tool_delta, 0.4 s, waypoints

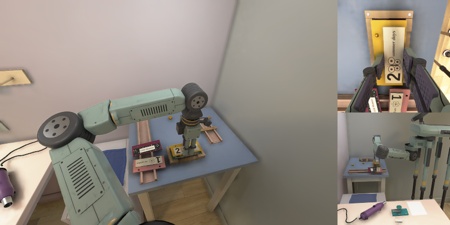R 76 438 337, 0 100 0, 23 0 -97, 33. Base. Camera 499, 0 60 80, 100 0 0

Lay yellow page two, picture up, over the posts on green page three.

R500500504500500500490 B501500500
